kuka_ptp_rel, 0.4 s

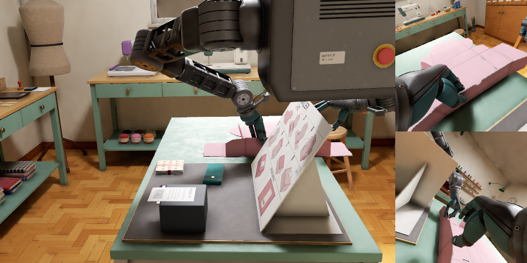R joints 5 55 -33 110 120 -34 -80, 434 -132 949, 22 55 -81, 28 76 59, 47, tips 16 16 125, 21 78 126, 4 78 125, -13 78 122. L joints 76 39 -112 103 48 -37 77, 481 60 875, -24 -25 -94, -95 27 17, 0, tips 16 -39 124, 22 -52 125, 4 -51 125, -12 -49 120. Torso joints 442. Base. Camera -870 338 1362, 95 -3 -31, -4 -100 -3

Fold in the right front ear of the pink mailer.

R: PTP_REL {A1 2.84, A2 -6.70, A3 -1.67, A4 -10.77, A5 1.19, A6 -3.71, A7 -6.67}
R: GRIP(46.8)
L: PTP_REL {A1 0.00, A2 -0.17, A3 0.04, A4 -0.19, A5 0.08, A6 0.04, A7 -0.02}
